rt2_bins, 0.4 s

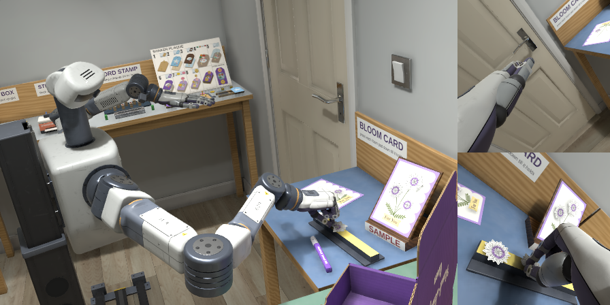R 584 -374 45, 36 -8 -93, 91 -20 37, 0, tips 15 40 124, 17 50 125, 6 45 63, -10 42 57, -21 41 52. L 478 301 194, 31 -14 -94, -85 40 -34, 29, tips 55 -104 74, 27 -143 97, 4 -153 102, -17 -145 97, -40 -123 85. Base. Camera -103 -1329 757, 37 85 -38, 88 -45 -13

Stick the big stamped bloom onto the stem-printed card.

0 128 128 141 128 128 128 254 128 131 127 128 126 127 128 128 128 127 129 127 128 128 128 128 128 128 128 128 128 178 128 128 128 128 128 128 128 128 128 128 128 128 128 128 128 128 128 128
